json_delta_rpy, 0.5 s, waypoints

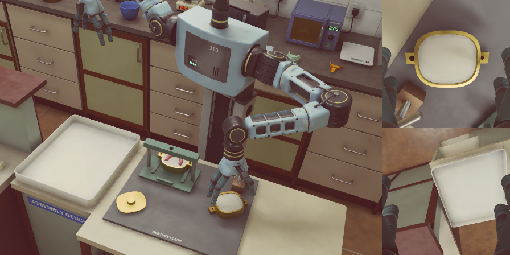R 366 -310 377, 0 0 -100, 0 100 0, 112, tips 19 -66 131, 19 66 131, -19 66 131, -19 -66 131. L 422 340 85, 13 18 -97, 81 -58 1, 112, tips 19 66 131, 19 -66 131, -19 -66 131, -19 66 131. Base. Camera 1216 701 1036, -64 -43 -63, -60 80 7

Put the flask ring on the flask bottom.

{"right": {"position": {"x": 0.3, "y": -0.1, "z": -0.1}}, "left": {"position": {"x": 0.9, "y": -1.5, "z": -45.4}, "rotation": {"roll": 0.4, "pitch": 0.4, "yaw": 1.0}, "thumb": {"thumb_x": -0.1, "thumb_y": 0.9, "thumb_z": -0.4}, "index": {"index_x": 0.0, "index_y": -0.8, "index_z": 0.5}, "middle": {"middle_x": 0.0, "middle_y": -0.7, "middle_z": 0.3}, "ring": {"ring_x": 0.0, "ring_y": 0.6, "ring_z": 0.3}}}
